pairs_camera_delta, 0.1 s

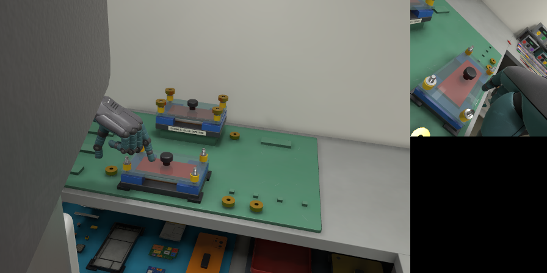R -166 40 856, -4 88 47, 99 9 -9, 64, tips 16 -10 122, 15 103 118, 6 36 87, -9 32 78, -18 32 70. Base. Camera 536, 5 -88 -47

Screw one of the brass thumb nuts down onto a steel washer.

position x=+14 y=-6 z=-3 grip=-9 thumb thumb_x=-1 thumb_y=+8 thumb_z=+0 index index_x=+0 index_y=-6 index_z=+2 middle middle_x=+0 middle_y=+0 middle_z=+0 ring ring_x=+0 ring_y=-1 ring_z=-1 little little_x=+0 little_y=+0 little_z=+0 | base forward=+0 left=+0 turn_left=+0.0
